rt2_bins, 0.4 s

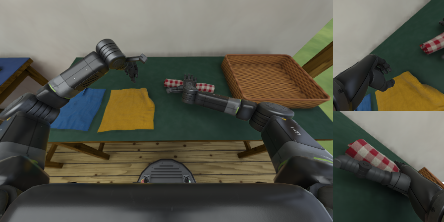R 599 -122 777, 33 -5 -94, 93 -16 34, 96, tips 122 1 31, 27 144 97, 4 153 102, -17 145 97, -40 123 85. L 559 170 918, 0 0 -100, -100 1 0, 25, tips 15 -27 125, 21 -66 125, 4 -66 125, -13 -67 121, -28 -69 109. Base. Head 0 54. Camera 96 1 1332, 52 0 -85, 0 -100 0

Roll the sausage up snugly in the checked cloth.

0 149 124 128 128 128 128 0 128 128 128 128 128 128 128 128 128 128 128 128 128 128 128 128 128 128 128 128 128 190 128 128 128 128 128 128 128 128 128 128 128 128 128 128 128 128 128 128 128 128
